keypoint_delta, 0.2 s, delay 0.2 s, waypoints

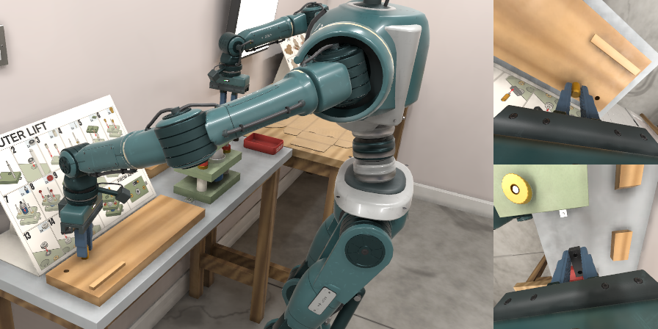R -19 537 1509, 0 100 0, -94 0 34, 19. L -301 662 933, -1 100 0, -11 0 -99, 17. Base. Camera 687, 3 43 90, 100 -7 0

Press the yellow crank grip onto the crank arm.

R456450427481501506518501493 L500500500501500516498500483 B499500500
